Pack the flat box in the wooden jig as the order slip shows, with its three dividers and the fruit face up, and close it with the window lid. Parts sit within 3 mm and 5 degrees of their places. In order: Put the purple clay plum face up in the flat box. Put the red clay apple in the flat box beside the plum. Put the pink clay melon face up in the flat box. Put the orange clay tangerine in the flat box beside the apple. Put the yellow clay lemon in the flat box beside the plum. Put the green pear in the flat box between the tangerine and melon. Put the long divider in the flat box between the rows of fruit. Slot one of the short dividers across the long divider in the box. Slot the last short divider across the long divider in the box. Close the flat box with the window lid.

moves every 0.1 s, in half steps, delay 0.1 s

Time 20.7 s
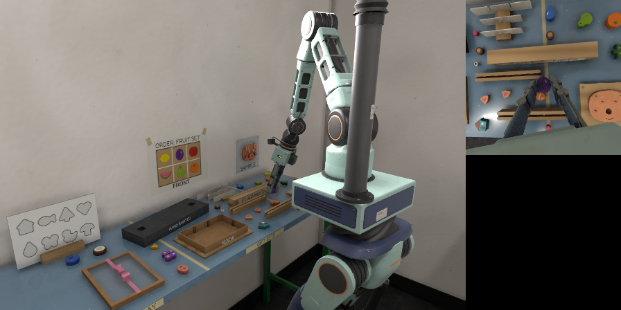C515 R539618564472594518554500584033e570470528

R480494484497502497500e553504516
R478492487497502497500e580514526
R478484493e566512519
R477484489500500498500e533504509
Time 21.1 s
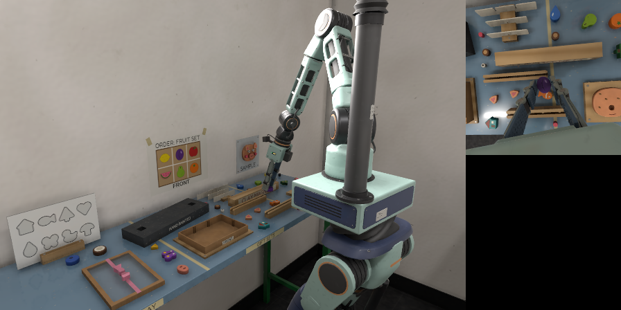C515 R534615562476596517555499583033e585470529

R476488485497500497500e511502502
R475490481497502497500e500502500
R448486461494504493500e478500501
R417484438491506490500e444500499
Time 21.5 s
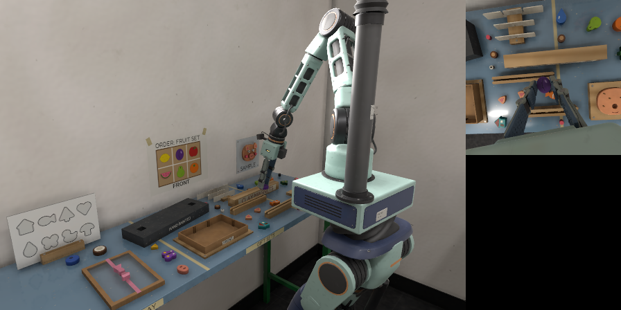C515 R527612557480597515557499582033e584470530

R401486421491506488500e424500493
R403490412492506492500e420506490
R408496409495508495500e421506488
R412500406498508499500e417506481
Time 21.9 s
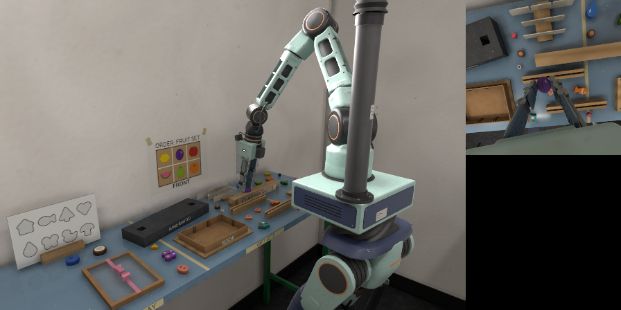C515 R506610538487599510561500579033e567471528

R418504405501506504500e418502466
R422506399504506507500e417502452
R425512394507508511500e413502437
R432518395509508512500e411506427
